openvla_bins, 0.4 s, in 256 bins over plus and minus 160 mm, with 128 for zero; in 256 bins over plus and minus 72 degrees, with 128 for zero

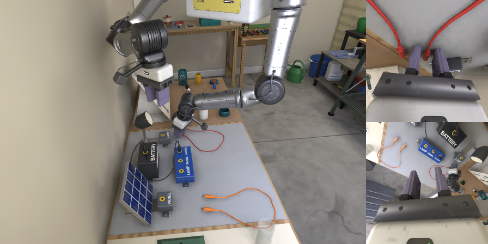R -72 -69 692, 6 82 57, -75 -34 57, 32. L -16 47 1127, -20 70 68, -52 51 -68, 27. Base. Camera 697, -6 -82 -57

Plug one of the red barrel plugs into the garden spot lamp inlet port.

128 128 128 128 128 128 88 128 129 129 128 128 128 0 128 128 128
